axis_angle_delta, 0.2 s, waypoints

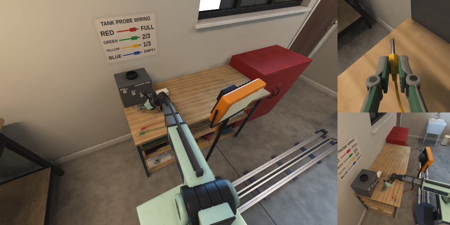R 766 45 882, 47 68 -56, 76 -64 -15, 13. Base. Camera 27 137 1623, 61 -28 -74, -41 -91 0

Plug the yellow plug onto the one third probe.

position: 1.2 -1.9 0.6; rotation: 0.10 0.14 -0.98 13.2; gripper: 0.0
base: 0.0 0.1 0.0
